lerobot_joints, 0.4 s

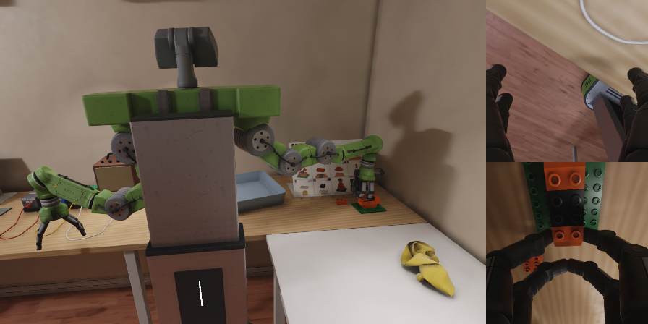R joints 68 50 31 10 140 120 -111, 307 -731 67, -2 11 -99, -100 -4 2, 24, tips 18 -19 146, 18 21 146, -18 5 140, -18 -4 140. L joints 79 -25 79 61 64 -152 106, 155 567 64, 0 0 -100, 51 -86 0, 126, tips 18 74 147, 18 -74 147, -18 -74 147, -18 74 147. Torso joints 660. Base. Camera -812 -100 673, 94 -6 -33, -8 -100 -4
{"right_j1.pos": 67.6, "right_j2.pos": 50.0, "right_j3.pos": 31.3, "right_j4.pos": 9.9, "right_j5.pos": 140.3, "right_j6.pos": 120.3, "right_j7.pos": -110.8, "right_grip.pos": 19, "right_thumb_x.pos": 18.3, "right_thumb_y.pos": -19.0, "right_thumb_z.pos": 145.7, "right_index_x.pos": 18.4, "right_index_y.pos": 21.4, "right_index_z.pos": 146.0, "right_middle_x.pos": -18.4, "right_middle_y.pos": 5.0, "right_middle_z.pos": 140.3, "right_ring_x.pos": -18.4, "right_ring_y.pos": -4.4, "right_ring_z.pos": 140.4, "left_j1.pos": 78.5, "left_j2.pos": -25.3, "left_j3.pos": 78.6, "left_j4.pos": 61.1, "left_j5.pos": 63.5, "left_j6.pos": -152.2, "left_j7.pos": 105.7, "left_grip.pos": 100, "left_thumb_x.pos": 18.4, "left_thumb_y.pos": 74.0, "left_thumb_z.pos": 146.6, "left_index_x.pos": 18.4, "left_index_y.pos": -74.1, "left_index_z.pos": 146.5, "left_middle_x.pos": -18.4, "left_middle_y.pos": -74.1, "left_middle_z.pos": 146.5, "left_ring_x.pos": -18.4, "left_ring_y.pos": 74.1, "left_ring_z.pos": 146.5, "t1.pos": 659.6, "forward.pos": 0.0, "left.pos": 0.0, "turn_left.pos": 0.0}

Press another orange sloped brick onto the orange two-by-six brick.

{"right_j1.pos": 67.6, "right_j2.pos": 50.7, "right_j3.pos": 28.7, "right_j4.pos": 10.6, "right_j5.pos": 141.2, "right_j6.pos": 118.7, "right_j7.pos": -109.9, "right_grip.pos": 8, "right_thumb_x.pos": 18.3, "right_thumb_y.pos": 14.1, "right_thumb_z.pos": 128.1, "right_index_x.pos": 16.4, "right_index_y.pos": -27.6, "right_index_z.pos": 114.0, "right_middle_x.pos": -18.4, "right_middle_y.pos": -23.3, "right_middle_z.pos": 120.4, "right_ring_x.pos": -18.4, "right_ring_y.pos": 23.6, "right_ring_z.pos": 120.4, "left_j1.pos": 78.5, "left_j2.pos": -25.5, "left_j3.pos": 78.9, "left_j4.pos": 61.2, "left_j5.pos": 63.6, "left_j6.pos": -152.3, "left_j7.pos": 105.9, "left_grip.pos": 100, "left_thumb_x.pos": 18.4, "left_thumb_y.pos": 74.0, "left_thumb_z.pos": 146.6, "left_index_x.pos": 18.4, "left_index_y.pos": -74.1, "left_index_z.pos": 146.5, "left_middle_x.pos": -18.4, "left_middle_y.pos": -74.1, "left_middle_z.pos": 146.5, "left_ring_x.pos": -18.4, "left_ring_y.pos": 74.1, "left_ring_z.pos": 146.5, "t1.pos": 659.3, "forward.pos": -0.1, "left.pos": 0.0, "turn_left.pos": 0.0}
